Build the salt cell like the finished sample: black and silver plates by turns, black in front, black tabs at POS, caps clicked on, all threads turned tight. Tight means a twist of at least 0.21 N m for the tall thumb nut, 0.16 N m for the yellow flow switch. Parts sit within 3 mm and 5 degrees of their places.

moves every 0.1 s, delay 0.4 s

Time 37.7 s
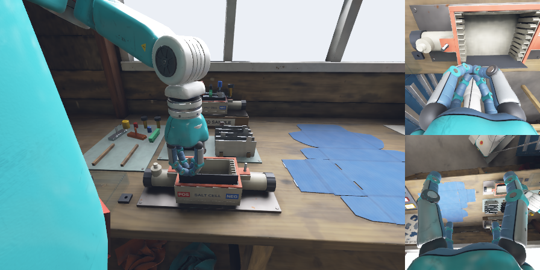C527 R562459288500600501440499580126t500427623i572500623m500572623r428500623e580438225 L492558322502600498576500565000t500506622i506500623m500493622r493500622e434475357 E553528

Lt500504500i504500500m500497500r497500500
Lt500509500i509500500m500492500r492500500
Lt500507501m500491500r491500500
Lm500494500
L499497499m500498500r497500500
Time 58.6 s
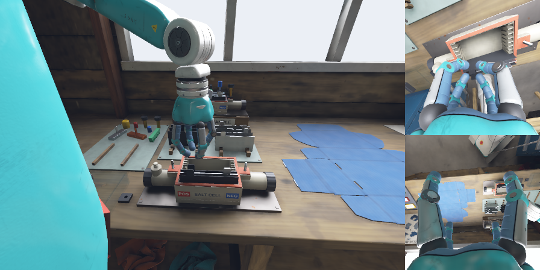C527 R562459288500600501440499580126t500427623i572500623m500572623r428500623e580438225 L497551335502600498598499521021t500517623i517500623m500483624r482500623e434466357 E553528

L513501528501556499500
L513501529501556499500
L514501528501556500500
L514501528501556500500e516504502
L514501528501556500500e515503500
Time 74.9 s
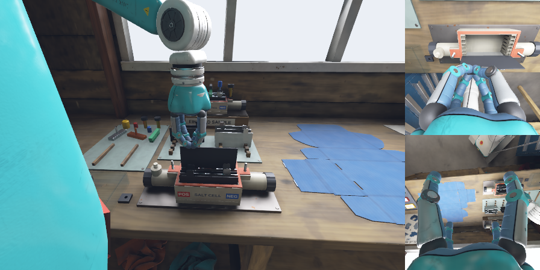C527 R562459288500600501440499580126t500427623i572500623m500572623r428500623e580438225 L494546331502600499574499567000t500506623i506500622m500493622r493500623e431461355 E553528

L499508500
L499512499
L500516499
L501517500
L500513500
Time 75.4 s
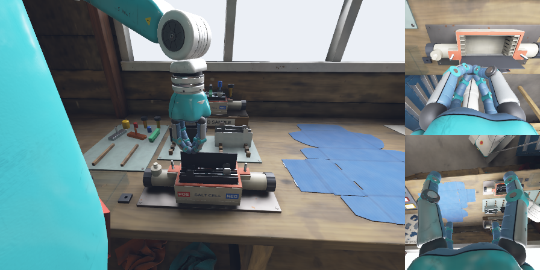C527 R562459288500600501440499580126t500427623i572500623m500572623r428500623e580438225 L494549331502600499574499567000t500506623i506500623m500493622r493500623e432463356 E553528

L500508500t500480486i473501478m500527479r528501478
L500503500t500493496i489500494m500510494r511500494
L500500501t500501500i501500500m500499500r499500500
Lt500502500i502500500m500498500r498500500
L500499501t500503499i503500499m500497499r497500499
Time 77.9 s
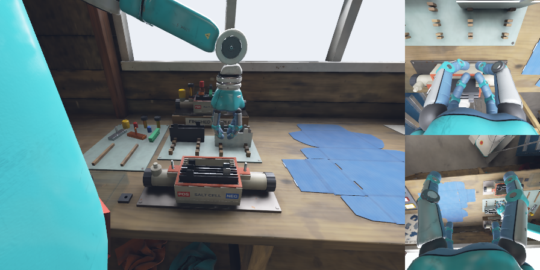C527 R562459288500600501440499580126t500427623i572500623m500572623r428500623e580438225 L518553358501600499574500567017t500516622i516500622m500485622r486500622e449469358 E553528

L518500520501500500500
L511499513
L505498506
L501498502
hold
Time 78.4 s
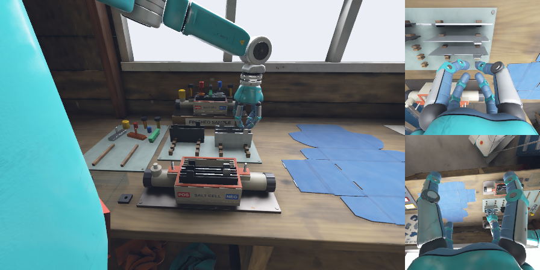C527 R562459288500600501440499580126t500427623i572500623m500572623r428500623e580438224 L536555377500600499574500567019t500516624i516500623m500484623r484500623e469476356 E553528

hold
L498503500
L497508501
L498511501
L498512501
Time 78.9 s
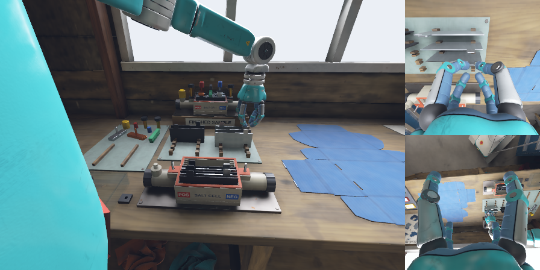C527 R562459288500600501440499580126t500427623i572500623m500572623r428500623e580438224 L538555380500600500575500567019t500516624i516500623m500484623r484500623e474477354 E553528

L498510500
L499506499
L500502499
hold
hold
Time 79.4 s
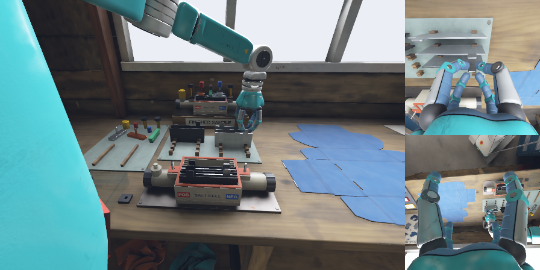C527 R562459288500600501440499580126t500427623i572500623m500572623r428500623e580438224 L537561380500600500574500567019t500516624i516500623m500484623r484500623e475480354 E553528

Lt500495500i496500500m500505500r504500500
Lt500494500i495500500m500506500r505500500
Lt500494500i495500500m500506500r505500500
Lt500494500i494500500m500506500r505500500
Lt500494500i494500500m500506500r505500500
Lt500497500i494500500r505500500
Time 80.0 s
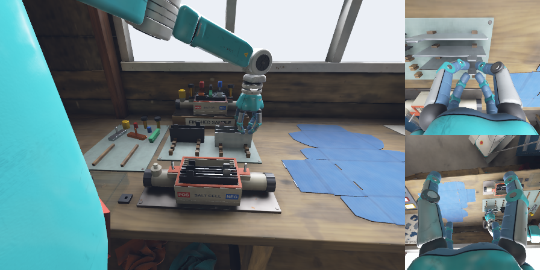C527 R562459288500600501440499580126t500427623i572500623m500572623r428500623e580438224 L537562380500600500575500567015t500514624i515500623m500486624r486500623e475481353 E553528

Lt500500499i494500500m500501499r501500500
Lt500491495i490500494m500512493r510500494
Lt500481488i477500482m500526482r524500483
Lt500473480i467500469m500536469r534500470
Lt500473478i466500467m500536466r534500468
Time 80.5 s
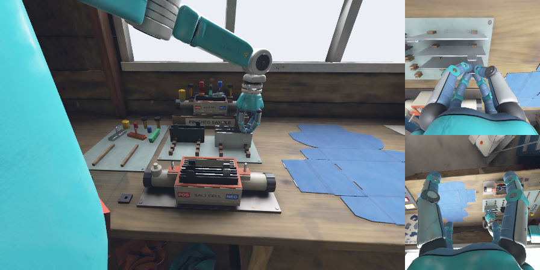C527 R562459288500600501440499580126t500427623i572500623m500572623r428500623e580438225 L537562380500600500574500567004t500508625i509500625m500491625r491500624e475481354 E553528

Li466500468m500536467r534500469
Lt500474479
hold
hold
L499491500
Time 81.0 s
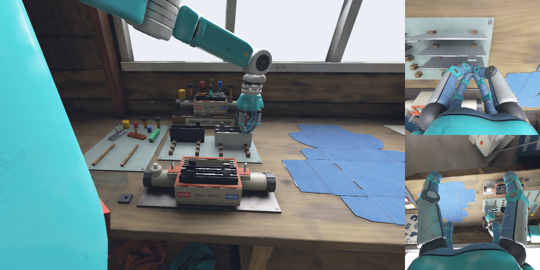C527 R562459288500600501440499580126t500427623i572500623m500572623r428500623e580438225 L537562380500600500574500567000t500506623i506500623m500493623r493500622e475481353 E553528

L499483499
L497472496
L494466491
L488471477
L481481463
L476488454
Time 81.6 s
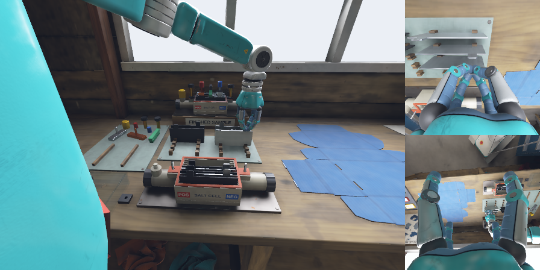C527 R562459288500600501440499580126t500427623i572500623m500572623r428500623e580438224 L537559380500600500575500567000t500506623i506500623m500493623r493500622e474479354 E553528

L475490450
L475491448499500501500
L475492449
L476492452
L478493457
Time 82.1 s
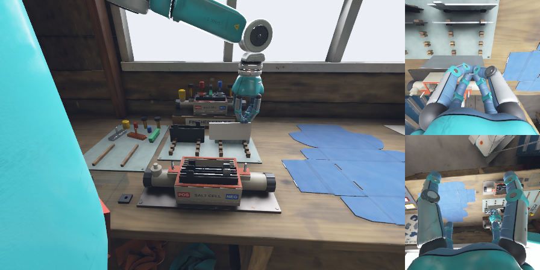C527 R562459288500600501440499580126t500427623i572500623m500572623r428500623e580438224 L530547366501600501575499567000t500506623i506500623m500493623r493500622e461469357 E553528

L482496465
L487500475
L493504486
L497506494
L499504497
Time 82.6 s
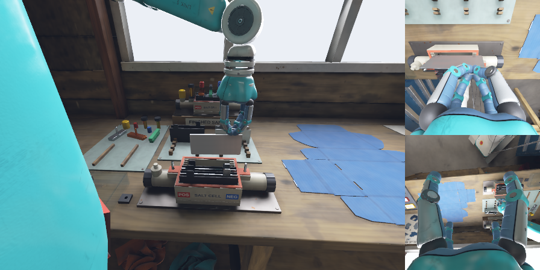C527 R562459288500600501440499580126t500427623i572500623m500572623r428500623e580438225 L517543340500600500575500567000t500506623i506500623m500493623r493500622e451464358 E553528

L499501499500500501500
hold
hold
hold
L501500498500501501500
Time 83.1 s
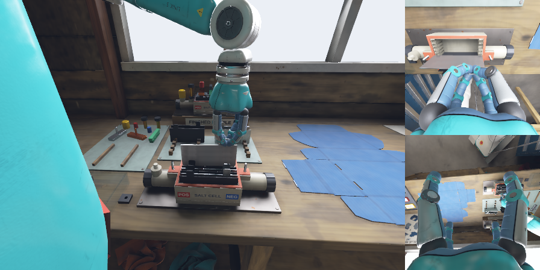C527 R562459288500600501440499580126t500427623i572500623m500572623r428500623e580438224 L513545332500600500575500567000t500506623i506500623m500493623r493500622e451465358 E553528

L502502498500501502500
L502504498
L500505499
L499505500
L499505500
L499508499
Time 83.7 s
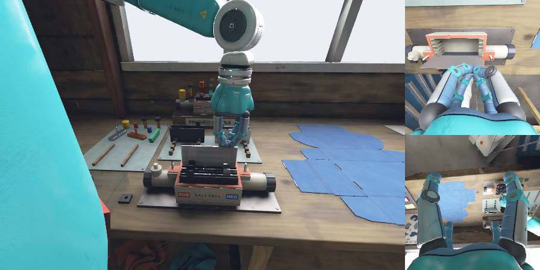C527 R562459288500600501440499580126t500427623i572500623m500572623r428500623e580438225 L514546332498600500575502566000t500506623i506500623m500493623r493500622e453466358 E553528

L499512499
L499516500
L499517500
L499513500e503506500
L499508500t500480486i472501478m500529477r527501479e503501500
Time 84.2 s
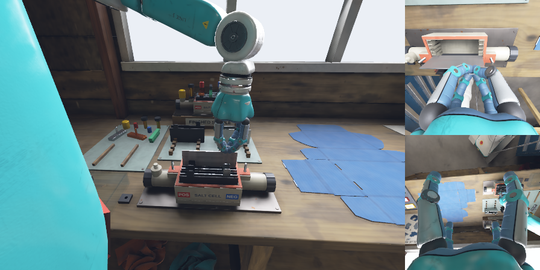C527 R562459288500600501440499580126t500427623i572500623m500572623r428500623e580438225 L514551332497600500575502566000t500506623i506500623m500493623r493500622e454469358 E553528

L500503500t500493496i489500494m500511494r510500494e502501500
L500500501t500501500i501500500m500499500r499500500
Lt500502500i502500500m500498500r498500500
Lt500503499i503500499m500497499r497500499
Lt500503499i503500499m500497499r497500499
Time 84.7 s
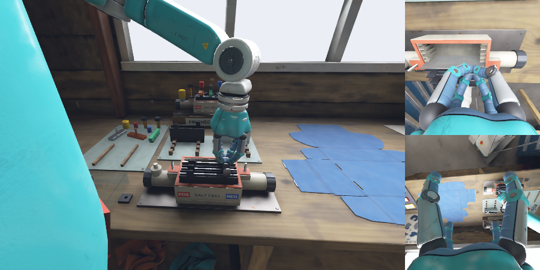C527 R562459288500600501440499580126t500427623i572500623m500572623r428500623e580438225 L514558332498600499575502566000t500506623i506500623m500493623r493500622e455472358 E553528

Lt500509499i509500499m500491499r490500500
Lt500508500i508500500m500490499r489500500
Li506500501m500493500r494500501
L499497500m500498501r499500501
L499490500
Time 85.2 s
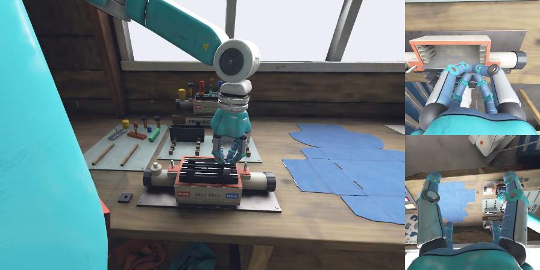C527 R562459288500600501440499580126t500427623i572500623m500572623r428500623e580438225 L514558333498600500575502566009t500511623i511500622m500489623r489500622e455472358 E553528

L498483501
L494482508
L487486518
L477494532
L470500544500499499500i499500500m500501500r501500500
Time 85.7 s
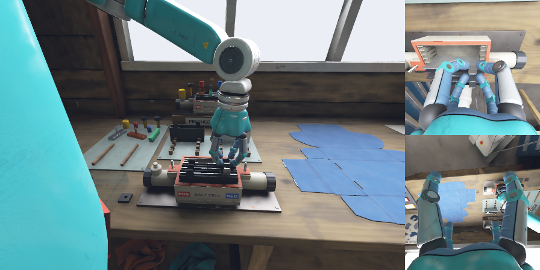C527 R562459288500600501440499580126t500427623i572500623m500572623r428500623e580438225 L514556333497600500575502566023t500518623i518500623m500481623r482500623e455471358 E553528

L466502549t500497498i494500497m500507497r506500497
L464502551500500499500t500498501i499500500m500502500r501500500
L464502552t500497499i494500498m500506498r506500498e474492494
L465503552500500499500t500493497i489500495m500511495r511500495e479492494
L466503550t500500501i502500501m500498501r498500501
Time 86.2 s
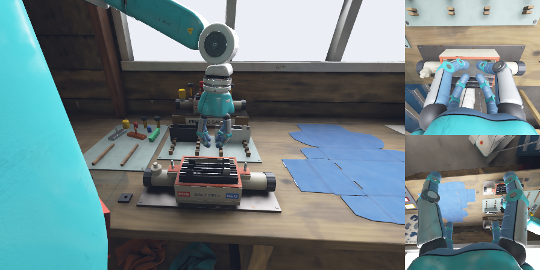C527 R562459288500600501440499580126t500427623i572500623m500572623r428500623e580438225 L503552349498600500575501567022t500518623i517500623m500483623r483500623e438465357 E553528

L468502547
L472501540501500499500t500504502r493500503
L478501531
L486499521
L492499512
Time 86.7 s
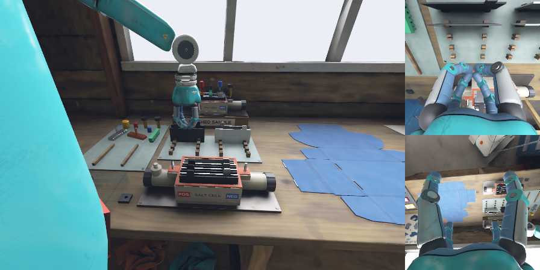C527 R562459288500600501440499580126t500427623i572500623m500572623r428500623e580438225 L486554375499600499575501567008t500512621i509500620m500491620r491500620e428462355 E553528

L496499505
L498499502
hold
hold
hold
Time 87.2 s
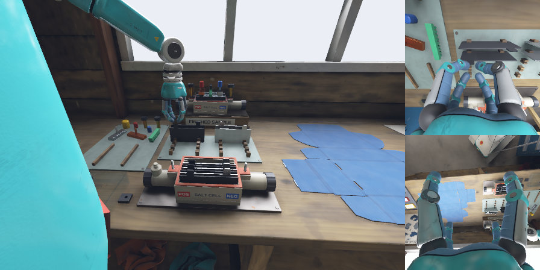C527 R562459288500600501440499580126t500427623i572500623m500572623r428500623e580438225 L476555391500600500575500567019t500516623i516500623m500484623r484500623e425463354 E553528

L499503499
L498507500
L498510501
L499511500
L499509500
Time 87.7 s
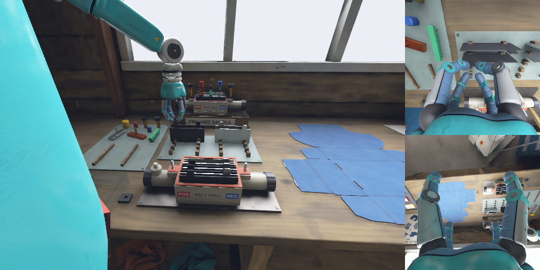C527 R562459288500600501440499580126t500427623i572500623m500572623r428500623e580438225 L475555391500600500575500567019t500516623i516500623m500484623r484500623e425464354 E553528

L499506500
hold
L500500499
Lt500496500i496500500m500504500r504500500
Lt500495500i495500500m500505500
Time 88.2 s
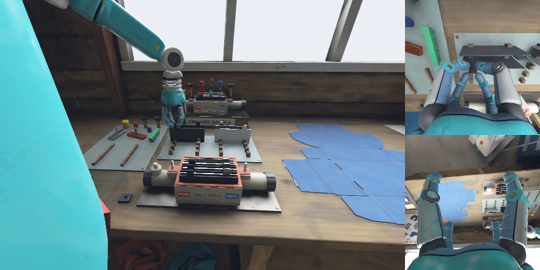C527 R562459288500600501440499580126t500427623i572500623m500572623r428500623e580438225 L475561391500600500575500567019t500516623i516500623m500484623r484500623e427466355 E553528

Lt500495500i495500500m500506500r505500500
Lt500495500i495500500m500506500r505500500
Lt500495500i495500500m500506500r505500500
Lt500495500i494500500m500506500r505500500
Lt500500499i494500500m500501499
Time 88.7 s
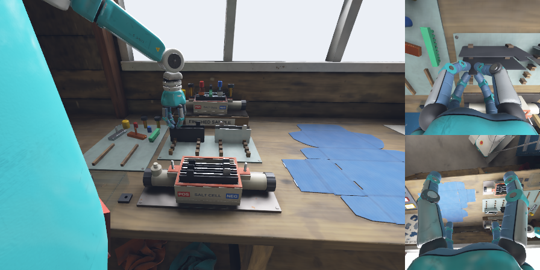C527 R562459288500600501440499580126t500427623i572500623m500572623r428500623e580438225 L475561391500600500575500567012t500512623i513500623m500487623r487500623e427467355 E553528

Lt500490494i485500491m500516490r514500491
Lt500480486i473500478m500529477r527500479
Lt500474480i466500466m500537466r534500468
Li467500468m500535468
hold
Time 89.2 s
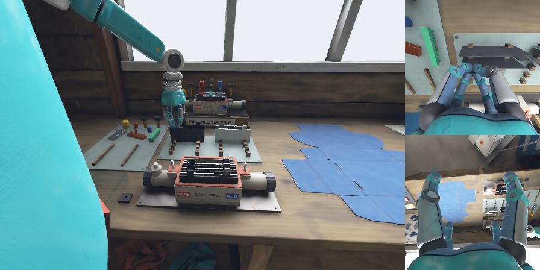C527 R562459288500600501440499580126t500427623i572500623m500572623r428500623e580438225 L475561391500600500575500567005t500509624i508500625m500491624r491500624e427467355 E553528

Lt500477482
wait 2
L499491500
L499482499
L501475495
L504474487
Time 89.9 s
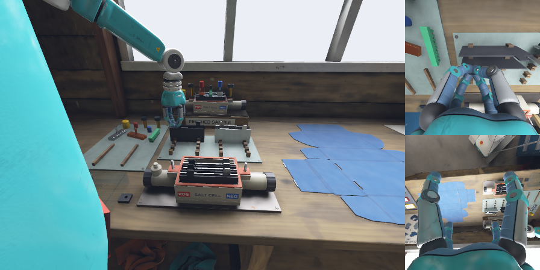C527 R562459288500600501440499580126t500427623i572500623m500572623r428500623e580438225 L475561391500600500575500567000t500506622i506500623m500493623r493500622e427467355 E553528

L509479471
L513486456
L516488448
L518488444500500499500
L519488443e503493500
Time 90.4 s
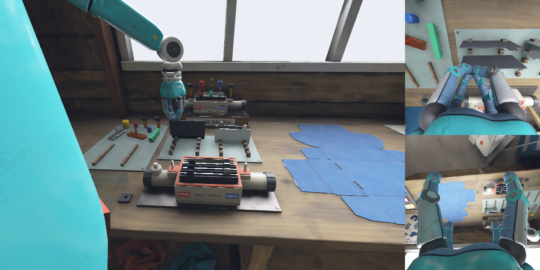C527 R562459288500600501440499580126t500427623i572500623m500572623r428500623e580438225 L476553389500600500575500567000t500506622i506500623m500493623r493500622e424462353 E553528

L518488443
L517489446
L516490451
L513493461
L509498470
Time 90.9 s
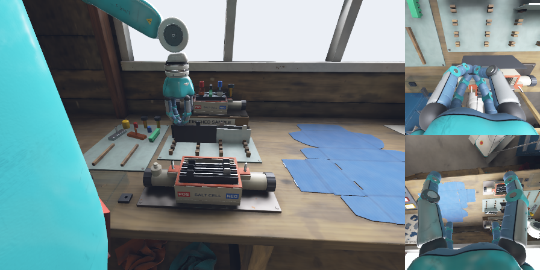C527 R562459288500600501440499580126t500427623i572500623m500572623r428500623e580438225 L485546361501600501575499567000t500506622i506500623m500493623r493500622e421458352 E553528

L505503482
L502506493
L500504498
L499501499
hold
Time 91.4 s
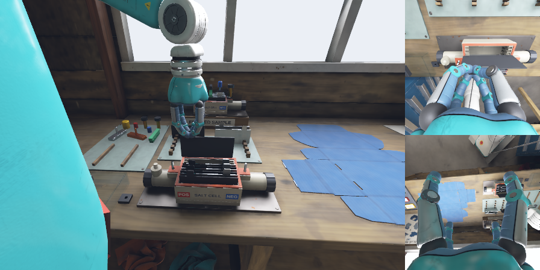C527 R562459288500600501440499580126t500427623i572500623m500572623r428500623e580438225 L493543337501600501575499567000t500506622i506500623m500493623r493500622e428459354 E553528

hold
hold
L499500500499501500500
L499502500499502500500
L499504500499501500500
L499506500
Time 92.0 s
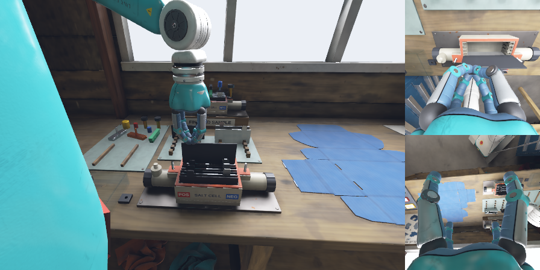C527 R562459288500600501440499580126t500427623i572500623m500572623r428500623e580438225 L493545335501600500575499567000t500506622i506500623m500493623r493500622e430461355 E553528

L499505500
L500505500
L500508499
L500512499
L500516500
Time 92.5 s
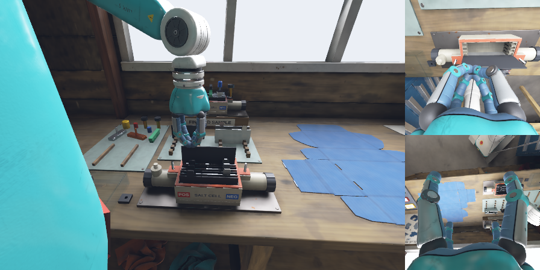C527 R562459288500600501440499580126t500427623i572500623m500572623r428500623e580438224 L493548336501600499576500565000t500506622i506500623m500493623r493500622e430462355 E553528

L500517500i467500467e509508502
L500513500
L501508500t500483488i473500477m500528478r526500479
Lt500494496i489500494m500511494r510500494
L499500501t500501500i501500500m500499500r499500500
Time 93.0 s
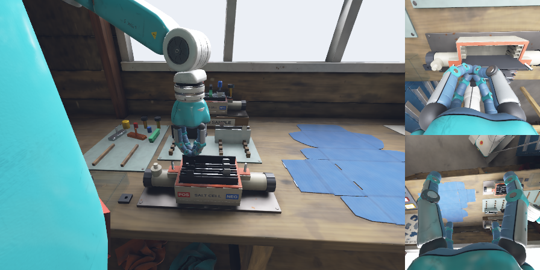C527 R562459288500600501440499580126t500427623i572500623m500572623r428500623e580438225 L493555336501600499576500566000t500506622i506500623m500493623r493500622e432466356 E553528

Lt500502500i502500500m500498500r498500500
L499499501t500503500i503500500m500497500r497500500
Lt500503499i504500499m500497499r497500499
Lt500509500i509500499m500491499r491500500
Lt500507500i508500500m500490499r491500500
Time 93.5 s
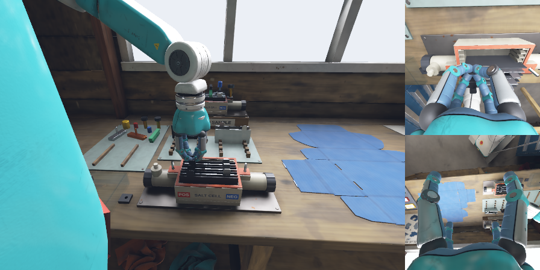C527 R562459288500600501440499580126t500427623i572500623m500572623r428500623e580438225 L494558336501600499576500566004t500509622i509500623m500491623r491500623e434467357 E553528

Lt500505501m500493500r493500501
L500497499m500498501r498500501
L500490499
L501484501
L506483507
